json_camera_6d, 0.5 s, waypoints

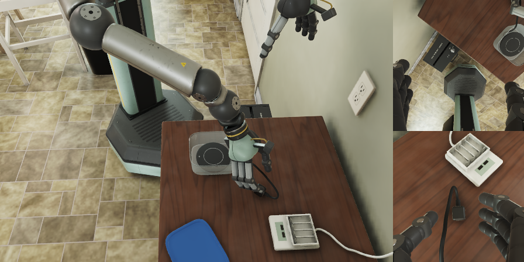R 173 124 820, 45 80 40, -62 60 -50, 57, tips 0 -38 145, 23 36 147, 0 36 146, -23 36 146. L 231 -233 781, 0 60 80, -81 47 -35, 126, tips 0 76 145, 23 -74 147, 0 -74 147, -23 -74 147. Camera 813, 0 -60 -80
{"right": {"position": [0.173, 0.124, 0.820], "rotation": [0.638, 0.021, -0.769, -0.621, 0.604, -0.499], "gripper": 0.057, "thumb": [0.000, -0.038, 0.145], "index": [0.023, 0.036, 0.147], "middle": [0.000, 0.036, 0.146], "ring": [-0.023, 0.036, 0.146]}, "left": {"position": [0.231, -0.233, 0.781], "rotation": [0.587, 0.650, -0.482, -0.809, 0.473, -0.349], "gripper": 0.126, "thumb": [0.000, 0.076, 0.145], "index": [0.023, -0.074, 0.147], "middle": [0.000, -0.074, 0.147], "ring": [-0.023, -0.074, 0.147]}}

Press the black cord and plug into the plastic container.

{"right": {"position": [0.181, 0.148, 0.851], "rotation": [0.674, 0.085, -0.734, -0.618, 0.609, -0.497], "gripper": 0.021, "thumb": [0.000, -0.019, 0.145], "index": [0.023, 0.017, 0.147], "middle": [0.000, 0.017, 0.146], "ring": [-0.023, 0.017, 0.146]}, "left": {"position": [0.232, -0.233, 0.782], "rotation": [0.587, 0.649, -0.483, -0.809, 0.473, -0.349], "gripper": 0.126, "thumb": [0.000, 0.076, 0.145], "index": [0.023, -0.074, 0.147], "middle": [0.000, -0.074, 0.147], "ring": [-0.023, -0.074, 0.147]}}
